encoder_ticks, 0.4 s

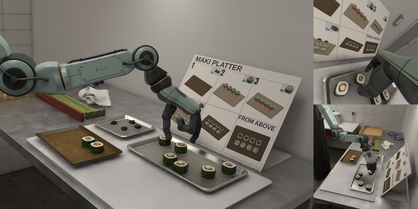R joints 5 35 68 -13 -70 20, 772 -90 66, 0 0 -100, 91 -42 0, 34, tips 19 19 149, 19 92 150, 8 52 89, -13 48 80. Torso joints 683. Base. Camera 352 -1022 473, 32 90 -29, 95 -32 7
2107,2450,2826,1905,1247,2280,34,19,19,149,19,92,150,8,52,89,-13,48,80,683,0,0,2048

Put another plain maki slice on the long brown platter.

2104,2452,2775,1897,1296,2295,23,20,26,149,20,84,150,8,52,89,-13,48,79,683,0,0,2048
